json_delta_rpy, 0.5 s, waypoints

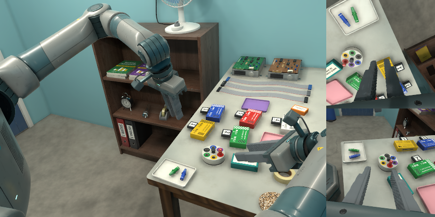R 711 -66 137, -28 79 -54, 94 34 1, 44. L 592 159 183, 23 18 -96, -39 92 8, 16. Camera 351 -562 652, 23 83 -50, 94 -33 -12

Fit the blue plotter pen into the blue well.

{"right": {"position": {"x": -2.4, "y": -33.7, "z": 15.5}, "rotation": {"roll": 0.0, "pitch": 0.2, "yaw": 0.2}}, "left": {"position": {"x": -37.8, "y": -98.0, "z": -91.5}, "rotation": {"roll": 3.6, "pitch": -14.4, "yaw": 18.8}, "grip": 0.13}}
